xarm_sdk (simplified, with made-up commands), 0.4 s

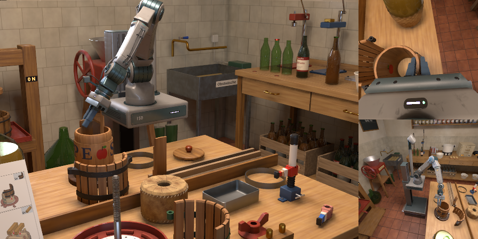R 413 -442 202, -1 -61 -79, -100 3 -1, 12. Base. Camera 1958 -1068 681, -79 55 -27, 57 82 0
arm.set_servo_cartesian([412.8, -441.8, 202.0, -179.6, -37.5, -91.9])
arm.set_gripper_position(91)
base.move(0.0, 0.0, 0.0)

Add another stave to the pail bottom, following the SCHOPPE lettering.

arm.set_servo_cartesian([412.5, -442.2, 192.0, -179.6, -37.6, -91.1])
arm.set_gripper_position(0)
